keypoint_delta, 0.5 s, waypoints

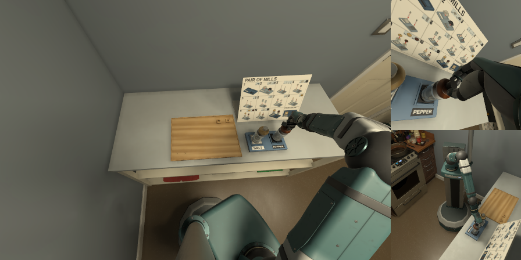R 516 701 398, 10 99 -4, 39 0 92, 18, tips 14 30 125, 24 64 126, 6 63 125. Base. Head 62 62. Camera 885, 0 88 47, 100 0 0

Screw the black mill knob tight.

R538512445422476629434476579t502506499i499497499m500498499 B500500500
